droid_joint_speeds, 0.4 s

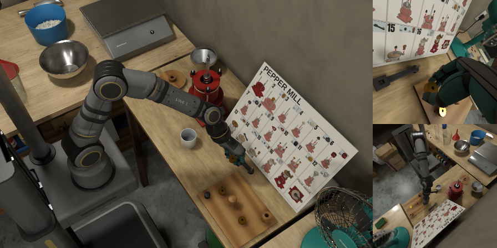R joints -3 23 -27 108 -29 29 67, 474 -223 86, -2 3 -100, 43 -90 -4, 18, tips 12 24 104, 17 55 106, 3 54 105. Torso joints 571. Base. Camera -2 -683 1183, 31 49 -81, 84 -54 0

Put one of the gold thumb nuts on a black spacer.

[-0.22, -0.32, 0.22, -0.12, 0.05, 0.39, -0.27, 0.96, 0.000, 0.000, 0.000, 0.000, 0.000, 0.000, 0.000, 0.000, 0.000, 0.000, 0.000, 0.000, 0.000]
